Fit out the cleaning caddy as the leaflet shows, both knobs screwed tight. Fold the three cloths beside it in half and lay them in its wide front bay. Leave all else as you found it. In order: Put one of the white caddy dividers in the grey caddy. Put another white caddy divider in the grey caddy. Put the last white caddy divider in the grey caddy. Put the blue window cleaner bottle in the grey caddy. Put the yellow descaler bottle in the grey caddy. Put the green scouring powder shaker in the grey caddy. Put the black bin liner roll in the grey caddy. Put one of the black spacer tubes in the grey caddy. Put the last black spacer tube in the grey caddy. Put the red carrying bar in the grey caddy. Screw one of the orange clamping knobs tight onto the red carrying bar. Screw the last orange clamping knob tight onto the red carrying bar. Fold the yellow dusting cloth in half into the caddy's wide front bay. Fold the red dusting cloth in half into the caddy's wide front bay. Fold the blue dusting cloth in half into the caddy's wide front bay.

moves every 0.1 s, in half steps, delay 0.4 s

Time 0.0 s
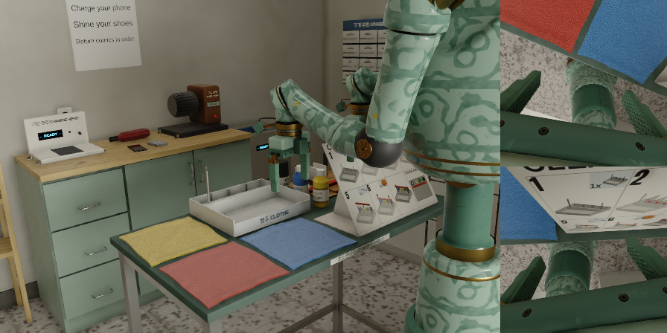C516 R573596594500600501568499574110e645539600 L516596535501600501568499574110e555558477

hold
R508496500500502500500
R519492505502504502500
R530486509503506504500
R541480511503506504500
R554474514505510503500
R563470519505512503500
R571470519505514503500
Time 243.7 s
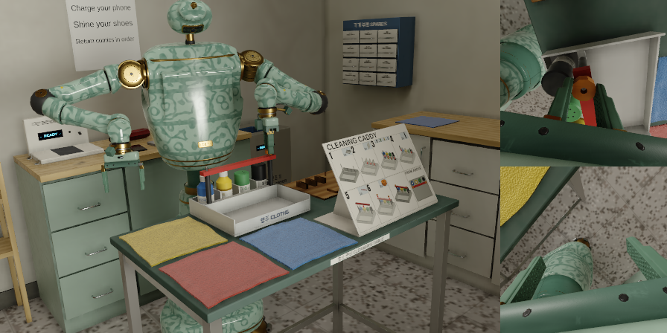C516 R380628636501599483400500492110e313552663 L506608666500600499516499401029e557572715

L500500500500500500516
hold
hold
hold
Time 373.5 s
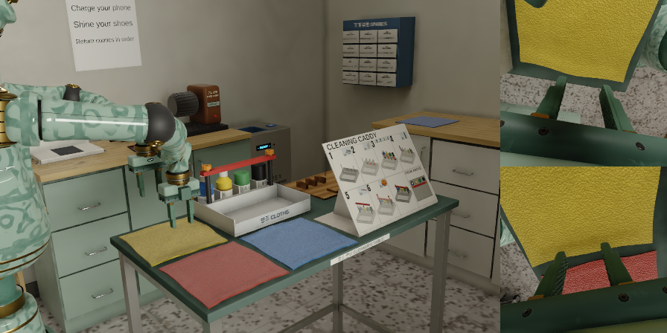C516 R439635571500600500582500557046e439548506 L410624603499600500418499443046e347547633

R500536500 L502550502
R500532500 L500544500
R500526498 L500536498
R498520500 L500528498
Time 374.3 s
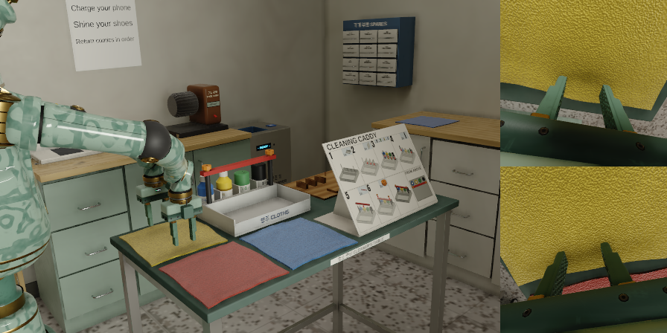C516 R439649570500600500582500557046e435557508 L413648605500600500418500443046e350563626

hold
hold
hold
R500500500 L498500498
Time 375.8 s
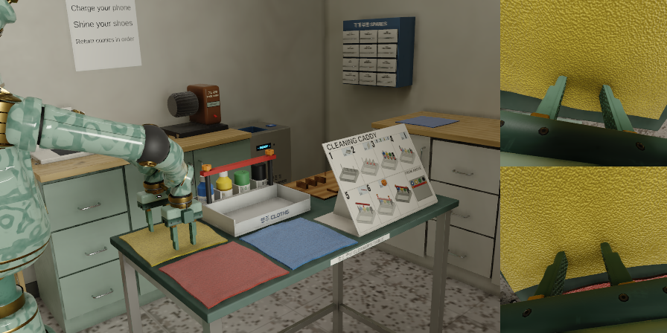C516 R439652571500600500582500557046e434560508 L413653606500600500418500443046e350566624

R500504500500500502494 L500504500500500500495
hold
R500504498500500500500 L498506500
hold
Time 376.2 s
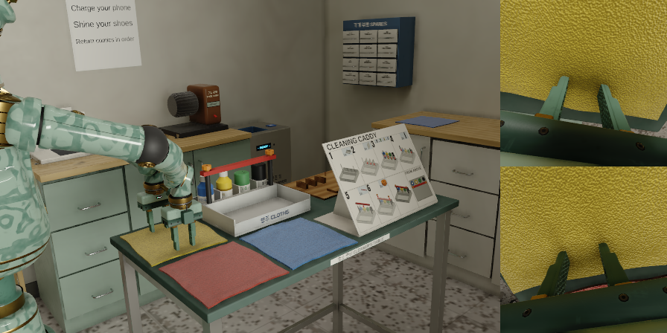C516 R439652571500600500582500557041e433560509 L413653606500600500418500443040e350566623

R500502498500500500495 L500504500500500500495
hold
R500504500 L500506500
hold
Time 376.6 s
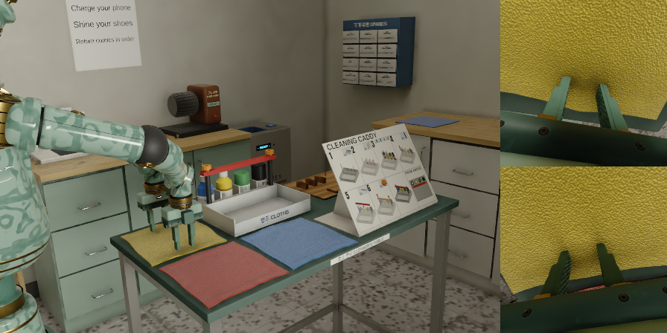C516 R439652571500600500582500557036e433561509 L413653605500600500418500443036e350566623

R500504500500500500495 L498504500500500500494
hold
hold
L500506500
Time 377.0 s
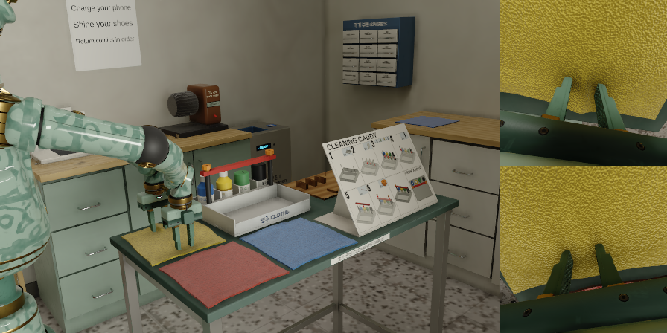C516 R439652571500600500582500557031e434560508 L413653605500600500418500443032e350566623

R500504498498500500494 L500506500500500500495
hold
hold
hold
R500504498500500500495 L498504502500500500494
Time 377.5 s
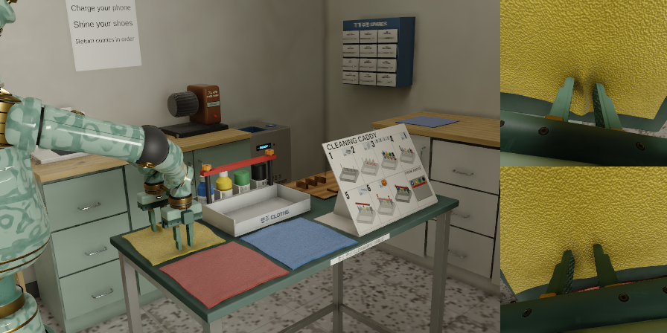C516 R439652571500600500582500557027e434560508 L413653605500600500418500443027e350566623

hold
R500500500 L500500500
hold
hold
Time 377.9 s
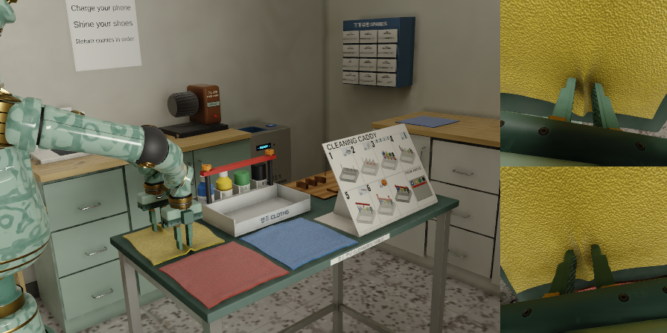C516 R439652571500600500582500557018e433561509 L413653605500600500418500443017e350566623

hold
hold
R500502500500500500494 L500502500500500500494
hold
hold
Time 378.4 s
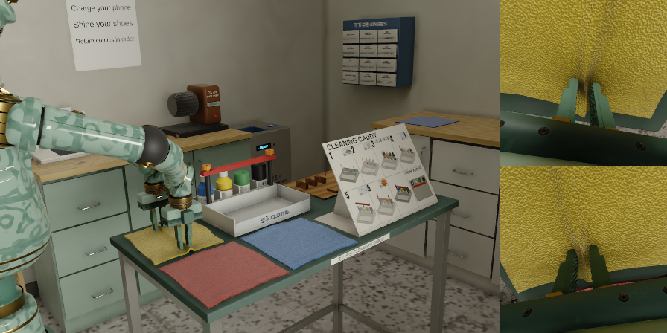C516 R439652571500600500582500557017e433560509 L413653605500600500418500443017e350566623

L500504500
R500504500500500500497 L500504500500500500497
hold
R500502498500500500495
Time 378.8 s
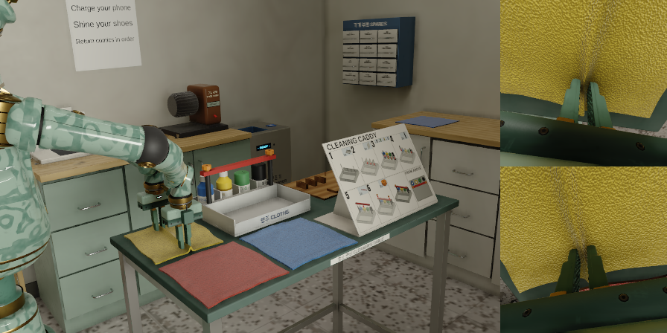C516 R439652571500600500582500557012e433560509 L413653605500600500418500443011e350566623

L498504500500500500495
hold
R500504500 L498506500
hold
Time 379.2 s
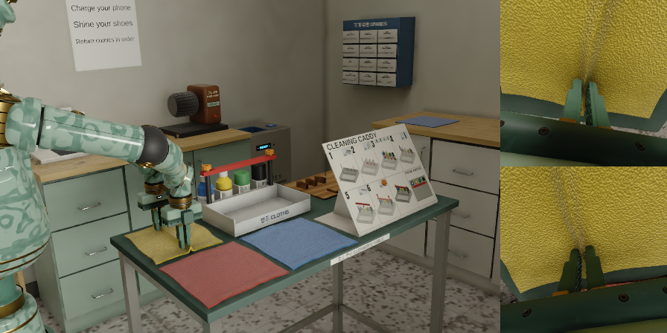C516 R439652571500600500582500557004e433561509 L413653605500600500418500443008e350566623

L498504500
hold
hold
R500488498 L498490500
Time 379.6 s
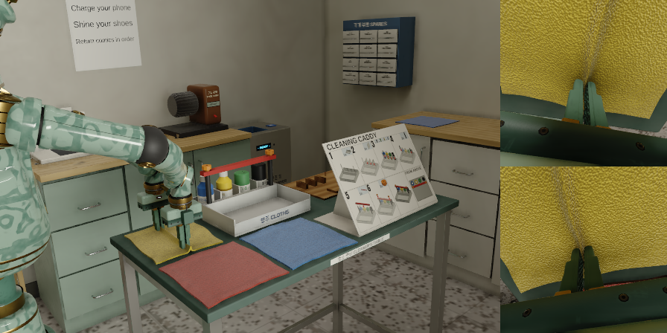C516 R439652571500600500582500557004e433561509 L413653605500600500418500443004e350567623

R500474498 L500476500
R500464500 L500464500
R500458500 L500456500
R500454500 L498454500
R500452500 L500454500
R500454498 L500456498
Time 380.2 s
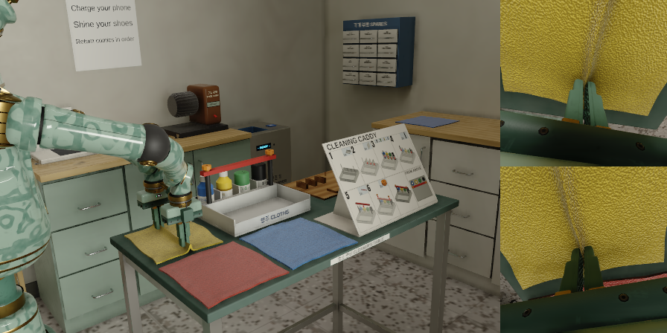C516 R439650571500600500582500557004e435559508 L413651605500600500418500443004e350565624

R498454498 L500454500
R498456498 L498454500
R500454500 L500454500
R500454500 L500454498
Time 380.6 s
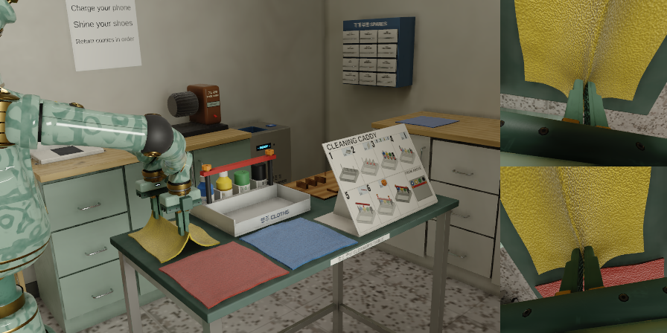C516 R439641571501600500582500557004e437553506 L413642605500600500418500443004e349560628

R500456500e506466497 L500454500
R500454500 L498454498
R498454498 L498456498
R500454498 L500454500
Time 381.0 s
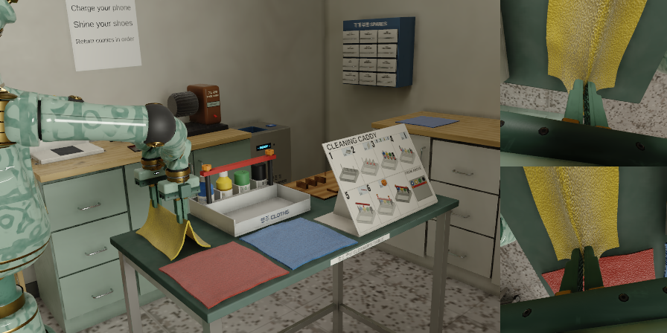C516 R439631571501600500582499557004e439547504 L413632605500600500418500443004e349555630

R500454498 L500454500
R500454500 L500454500
R498456500 L498454500500498500500
R500460500 L498460498
